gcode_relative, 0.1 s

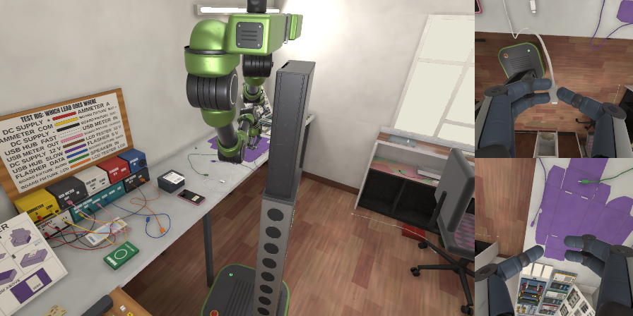R 217 -850 1088, 0 0 -100, 99 12 0, 28, tips 0 -23 129, 12 22 130, -12 22 130. L 118 -411 1065, 0 0 -100, -30 -96 0, 7, tips 0 12 128, 12 -12 130, -12 -11 130. Base. Camera -214 855 1757, 28 -82 -50, -94 -33 2

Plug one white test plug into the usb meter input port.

T1 G91 G1 X0.5 Y0.1 Z0.0 A0.0 B0.0 C0.0 S28.3
T2 G91 G1 X0.5 Y0.2 Z0.0 A0.0 B0.0 C0.0 S0.0
M100 (base) -3.5 -13.1 0.0
